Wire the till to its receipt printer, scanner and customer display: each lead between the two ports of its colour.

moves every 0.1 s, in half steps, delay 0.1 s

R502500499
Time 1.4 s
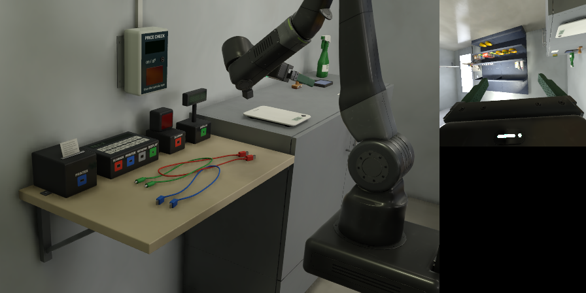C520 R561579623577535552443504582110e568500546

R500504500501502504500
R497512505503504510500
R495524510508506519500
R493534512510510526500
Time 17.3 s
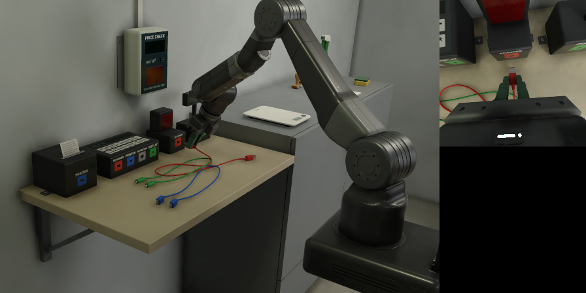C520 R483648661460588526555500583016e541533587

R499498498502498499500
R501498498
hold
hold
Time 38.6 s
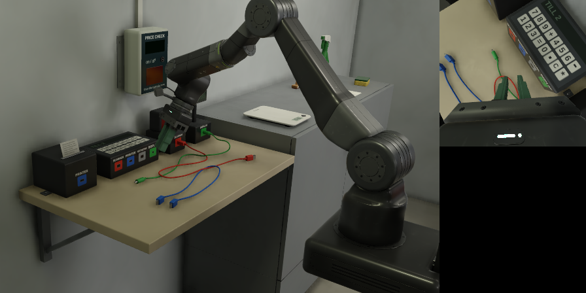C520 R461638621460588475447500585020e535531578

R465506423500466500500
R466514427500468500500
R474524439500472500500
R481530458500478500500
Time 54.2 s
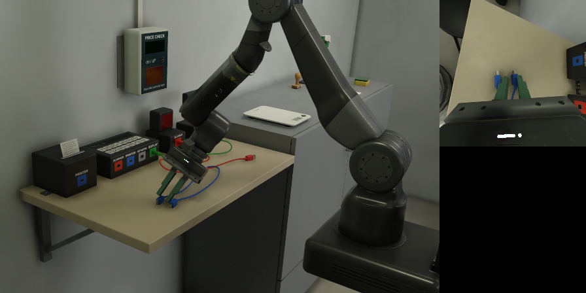C520 R471652568447580471416457534019e534520559

R490506503
R490508503
R492508502
R494508502
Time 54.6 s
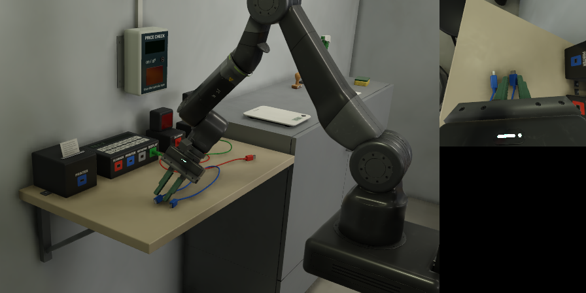C520 R469652569447579471417457534019e533521559

R496504499498500492500
R494504502496500487497
R494504502497500490496
R496502499499500498508
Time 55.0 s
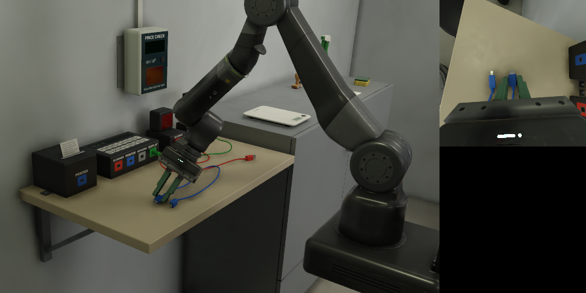C520 R468653569452582469414463535019e532523559

hold
R498502499499500498497
R498504499497500488500
R498506499491500478500
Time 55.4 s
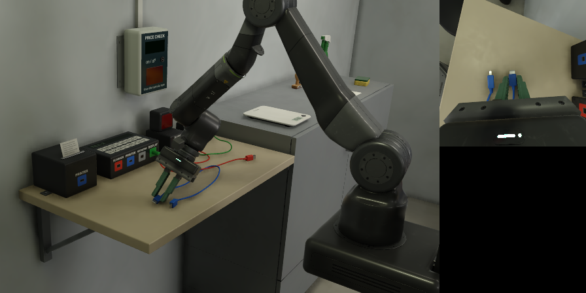C520 R468654569454583468413465535017e531523559

R498506499490500472500
R498508501490500472500
R498508501490500472500
R498508501490500472500
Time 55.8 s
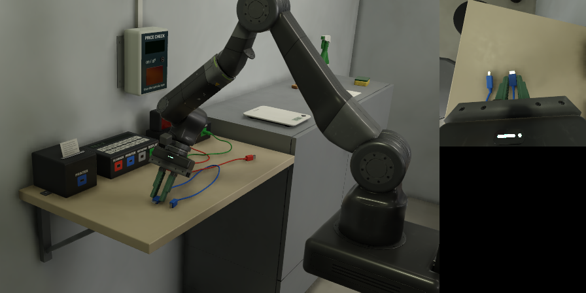C520 R467654569468587462409482536016e527526558

R500506500495500483500
R500506500498502494496
R499506498500502500508
hold
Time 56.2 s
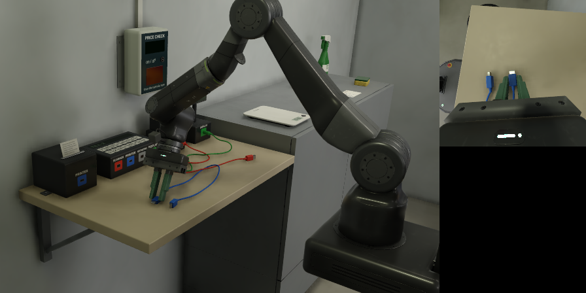C520 R467655569482588457407500537017e524530559

hold
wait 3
R502492499500500500490
R500480500
R501468502500508500500
